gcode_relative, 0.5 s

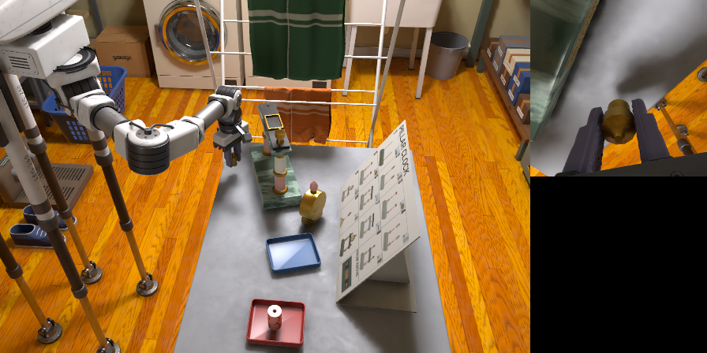R 601 160 59, 0 0 -100, -38 -92 0, 27. Camera 1057 -924 1005, -23 72 -66, 96 29 -2

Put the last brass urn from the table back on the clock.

G91 G1 X7.4 Y7.7 Z88.9 A0.1 B-0.1 C6.4 S0.0
